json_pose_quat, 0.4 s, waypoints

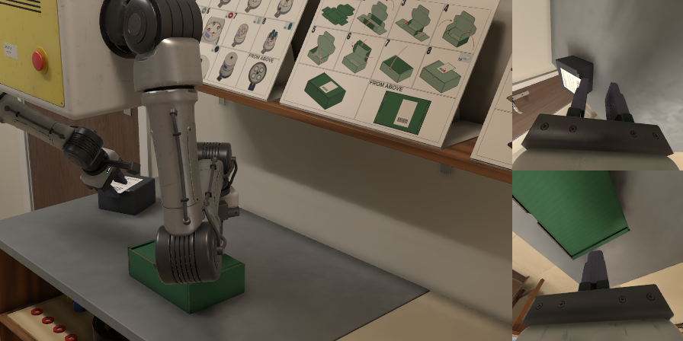R 256 -99 152, 4 3 -100, 93 -37 3, 0. L 292 331 134, 60 21 -77, -75 -20 -64, 30. Base. Camera -735 -1294 855, 64 69 -34, 74 -68 1
{"right": {"position": [0.256, -0.099, 0.152], "rotation": [0.000, 0.827, 0.562, 0.024], "gripper": 0.000}, "left": {"position": [0.292, 0.331, 0.134], "rotation": [0.283, -0.750, 0.568, -0.188], "gripper": 0.030}, "base": [0.000, 0.000, 0.000]}

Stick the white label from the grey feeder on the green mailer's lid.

{"right": {"position": [0.272, -0.128, 0.163], "rotation": [0.002, 0.715, 0.699, 0.002]}, "left": {"position": [0.280, 0.418, 0.126], "rotation": [0.394, -0.736, 0.487, -0.258]}}
